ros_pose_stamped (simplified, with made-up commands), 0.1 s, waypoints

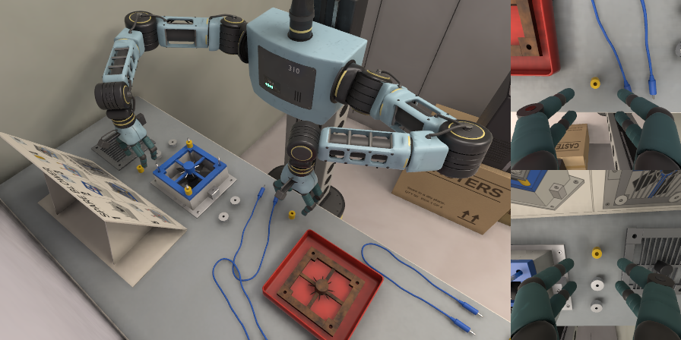R 505 -243 63, -1 0 -100, 1 -100 0, 58, tips 19 -37 131, 19 37 131, -19 37 131, -19 -37 131. L 353 217 64, 0 -1 -100, 0 -100 1, 58, tips 18 37 131, 19 -37 131, -19 -37 131, -19 37 131. Base. Camera 786 460 806, -47 -41 -78, -63 78 -3
right_pose: {position: {x: 0.5050, y: -0.2425, z: 0.0628}, orientation: {x: -1.000, y: -0.003, z: 0.003, w: 0.000}}
right_gripper: {position: 0.0582}
right_thumb: {thumb_x: 0.0190, thumb_y: -0.0374, thumb_z: 0.1310}
right_index: {index_x: 0.0186, index_y: 0.0370, index_z: 0.1313}
right_middle: {middle_x: -0.0186, middle_y: 0.0368, middle_z: 0.1311}
right_ring: {ring_x: -0.0186, ring_y: -0.0368, ring_z: 0.1311}
left_pose: {position: {x: 0.3527, y: 0.2166, z: 0.0645}, orientation: {x: 1.000, y: 0.002, z: -0.001, w: 0.003}}
left_gripper: {position: 0.0577}
left_thumb: {thumb_x: 0.0184, thumb_y: 0.0369, thumb_z: 0.1307}
left_index: {index_x: 0.0186, index_y: -0.0370, index_z: 0.1310}
left_middle: {middle_x: -0.0186, middle_y: -0.0366, middle_z: 0.1314}
left_ring: {ring_x: -0.0186, ring_y: 0.0367, ring_z: 0.1309}
base: {forward: 0.0000, left: 0.0000, turn_left: 0.000}

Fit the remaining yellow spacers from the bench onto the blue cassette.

right_pose: {position: {x: 0.5052, y: -0.2432, z: 0.0563}, orientation: {x: -1.000, y: -0.006, z: 0.000, w: 0.002}}
right_gripper: {position: 0.0589}
right_thumb: {thumb_x: 0.0190, thumb_y: -0.0385, thumb_z: 0.1311}
right_index: {index_x: 0.0186, index_y: 0.0376, index_z: 0.1311}
right_middle: {middle_x: -0.0186, middle_y: 0.0358, middle_z: 0.1312}
right_ring: {ring_x: -0.0186, ring_y: -0.0363, ring_z: 0.1312}
left_pose: {position: {x: 0.3516, y: 0.2174, z: 0.0553}, orientation: {x: 1.000, y: -0.003, z: -0.002, w: -0.001}}
left_gripper: {position: 0.0586}
left_thumb: {thumb_x: 0.0184, thumb_y: 0.0378, thumb_z: 0.1308}
left_index: {index_x: 0.0186, index_y: -0.0374, index_z: 0.1310}
left_middle: {middle_x: -0.0186, middle_y: -0.0370, middle_z: 0.1314}
left_ring: {ring_x: -0.0186, ring_y: 0.0358, ring_z: 0.1309}
base: {forward: 0.0001, left: 0.0002, turn_left: 0.000}
